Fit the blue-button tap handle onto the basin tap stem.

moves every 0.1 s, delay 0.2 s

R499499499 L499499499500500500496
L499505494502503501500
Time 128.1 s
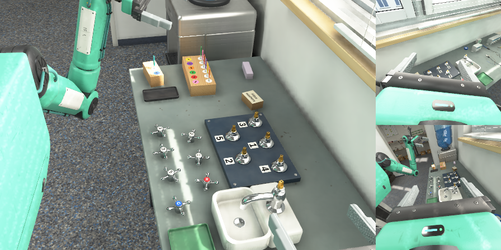C539 R544607339480517597598504519110e492649240 L494594481593527474467524409110e417668489

L500514485504508503496
L502522478506512505500
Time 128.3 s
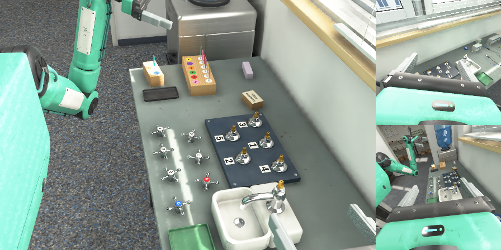C539 R544607339480517597598505519110e492649240 L494595481592527473467524409106e417668489

L502526475507514506496
L502527474508515507500
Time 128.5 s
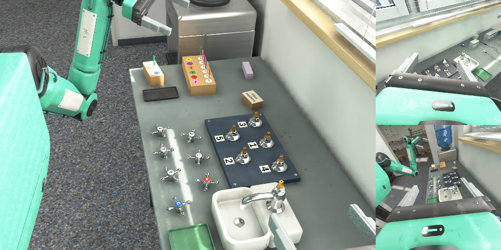C539 R544607339480517597598505519110e492649240 L495599477589531468459526413102e416669489

L501527474508515507496
L501527475508515507500
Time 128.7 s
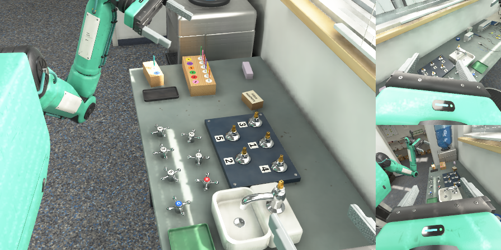C539 R544607339480517597598505519110e492649240 L496605472584537460448529419098e415670488

L501527475508515506496
L501527476508515506500
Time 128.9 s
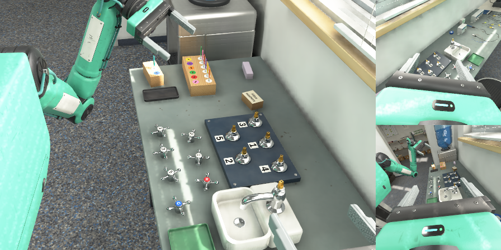C539 R544607339480517597598505519110e492649240 L496612466576544453438531428094e413670488

L500527476507514507496
L500526476507514507500
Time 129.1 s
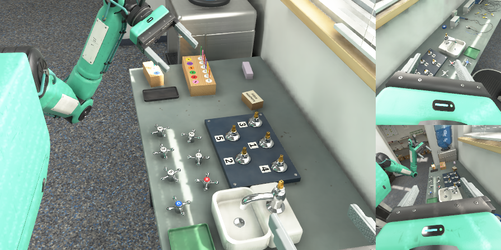C539 R544607339480517597598505519110e492649240 L496618461568551448429532438090e412670488

L501526476508515506496
L501527477508515506500e498487512
